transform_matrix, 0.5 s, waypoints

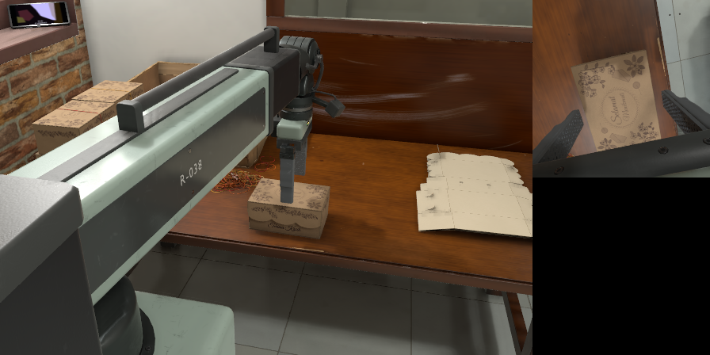R 690 -84 97, 1 0 -100, -100 1 -1, 110. Camera -237 -256 592, 86 21 -46, 24 -97 0
matrix: -0.015 -1.000 0.006 0.690 -1.000 0.015 0.004 -0.084 -0.004 -0.006 -1.000 0.097; gripper: 0.110

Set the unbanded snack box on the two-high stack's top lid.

matrix: -0.015 -1.000 0.006 0.694 -1.000 0.015 0.004 -0.078 -0.004 -0.006 -1.000 0.098
